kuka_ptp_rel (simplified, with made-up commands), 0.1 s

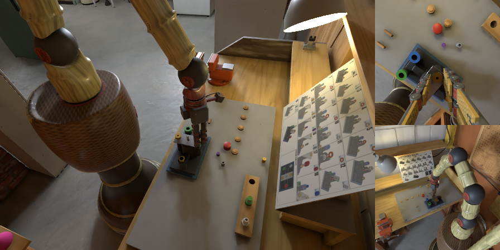R joints 42 12 40 99 1 29 137, 396 -328 926, 0 0 -100, 1 -100 0, 29. Torso joints 290. Base. Camera 244 -775 1522, 17 65 -74, 94 -34 -8

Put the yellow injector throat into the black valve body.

PTP_REL {A1 -0.08, A2 -0.18, A3 -0.50, A4 -0.25, A5 -0.01, A6 0.92, A7 -2.07}
